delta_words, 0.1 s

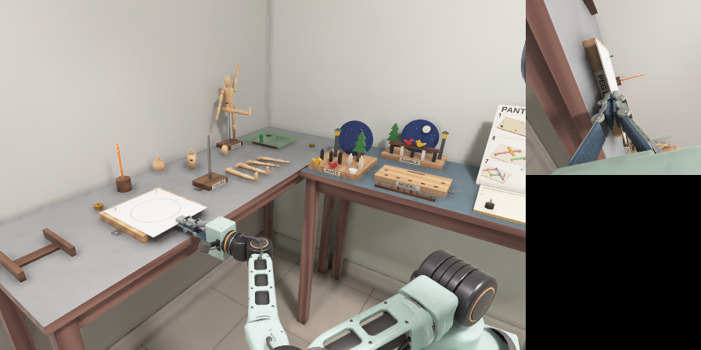R -231 527 859, -82 3 58, -2 -100 2, 1. Base. Camera 1438, 0 40 92, 100 -1 0

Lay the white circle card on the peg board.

R open 10 B500500500
